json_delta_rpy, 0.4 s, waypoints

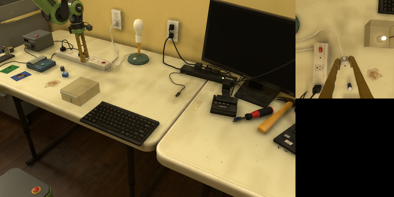R 696 -135 100, -5 -16 -99, -97 -24 9, 28. Camera -287 -1095 751, 71 42 -56, 51 -86 0

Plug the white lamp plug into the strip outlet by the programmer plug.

{"arm": {"position": {"x": 35.8, "y": 28.9, "z": 4.8}, "rotation": {"roll": -24.5, "pitch": -6.7, "yaw": -4.3}, "grip": 0.01}}
